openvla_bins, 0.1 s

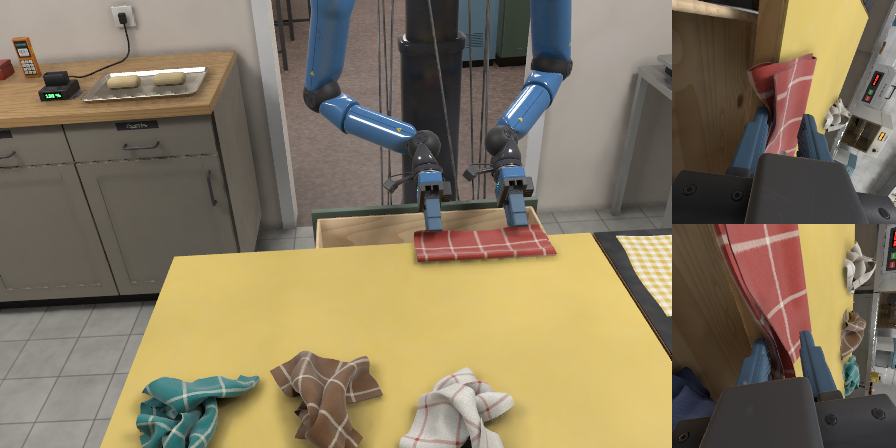R 211 15 1293, 3 87 -48, -7 -48 -87, 32. L 389 5 1287, 3 88 -48, -7 -48 -88, 32. Base. Camera 1547, -7 -84 -54

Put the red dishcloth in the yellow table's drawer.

128 128 128 130 128 128 69 128 128 128 130 128 128 68 128 128 128
